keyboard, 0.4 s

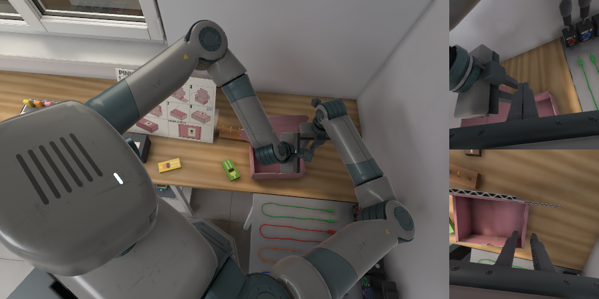R 325 905 431, 1 100 -1, 100 -1 -1, 30. L 307 834 380, 68 67 30, -2 42 -91, 0. Base. Camera 1056, 0 90 43, 100 0 0

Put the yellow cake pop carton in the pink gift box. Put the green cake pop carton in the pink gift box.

L> a69 f11 s3 k4 q3 j5 z40
